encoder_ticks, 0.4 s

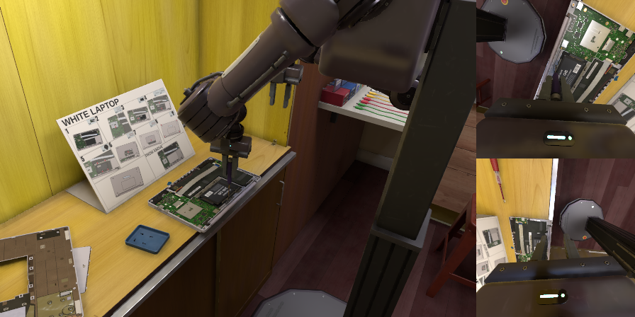R joints -21 5 -12 132 -1 -110 94, 322 -172 1047, 0 -1 -100, -99 -16 0, 32. L joints 38 17 -74 79 -73 -47 63, 369 25 877, 0 0 -100, 96 27 0, 15. Torso joints 936. Base. Camera -99 800 1501, 42 -73 -54, -85 -52 5
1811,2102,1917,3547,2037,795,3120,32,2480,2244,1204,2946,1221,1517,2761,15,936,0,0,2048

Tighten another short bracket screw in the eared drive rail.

1812,2102,1917,3546,2036,795,3120,32,2433,2233,1269,2934,1216,1464,3044,0,936,0,0,2048
